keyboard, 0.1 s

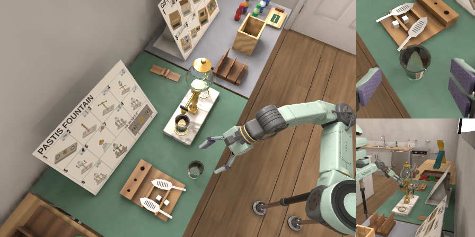R 155 824 245, -63 72 -29, -42 -1 91, 87. Base. Camera 961, 4 90 44, 100 -4 0

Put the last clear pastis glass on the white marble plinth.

-
